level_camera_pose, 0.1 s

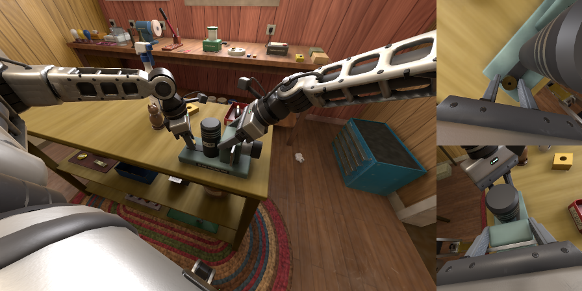R 25 287 329, -65 73 21, 30 0 95, 79. L -94 347 367, 20 98 5, 22 1 -98, 37. Base. Head 27 45. Camera 1298, 0 71 71, 100 0 0
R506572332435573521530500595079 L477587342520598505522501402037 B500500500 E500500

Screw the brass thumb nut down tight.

R506572332435573521530500595069 L477587342517598511554500416037 E500499
